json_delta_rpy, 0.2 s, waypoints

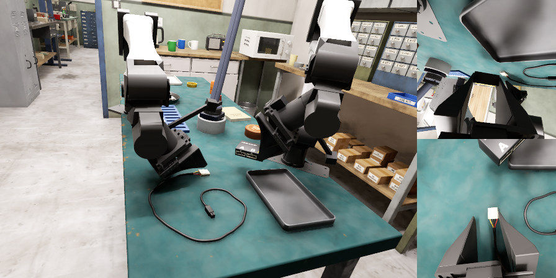R 276 100 40, -47 31 -83, 54 84 1, 44. L 204 242 74, -7 -68 -73, 99 2 -11, 44. Camera 759 334 346, -83 -37 -42, -45 89 11

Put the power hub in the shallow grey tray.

{"right": {"position": {"x": -2.8, "y": -18.7, "z": 27.4}, "rotation": {"roll": 0.6, "pitch": -0.3, "yaw": -0.1}}, "left": {"position": {"x": 7.9, "y": 31.2, "z": -6.2}, "rotation": {"roll": -0.7, "pitch": -2.5, "yaw": 13.4}, "grip": 0.45}}
